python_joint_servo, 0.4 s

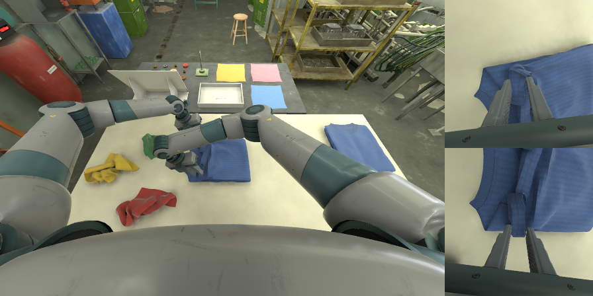R joints 67 -13 -107 83 -108 96 -78, 411 128 900, 0 -34 -94, -1 -94 34, 28. L joints 70 34 -98 85 88 -55 49, 628 126 901, 0 -34 -94, -1 -94 34, 28. Torso joints 887. Base. Head 0 58. Camera 125 6 1598, 53 0 -85, 0 -100 0
right.servo_j([1.166, -0.224, -1.860, 1.454, -1.886, 1.684, -1.361])
right.gripper.move(0.028)
left.servo_j([1.219, 0.588, -1.704, 1.485, 1.530, -0.953, 0.847])
left.gripper.move(0.028)
torso.move(0.887)
base.move(0.000, 0.000, 0.000)
head.move(-0.002, 1.011)

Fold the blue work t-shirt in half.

right.servo_j([1.176, 0.111, -1.794, 1.867, -2.024, 1.466, -1.308])
right.gripper.move(0.014)
left.servo_j([1.346, 0.330, -1.838, 1.443, 1.398, -1.194, 1.165])
left.gripper.move(0.014)
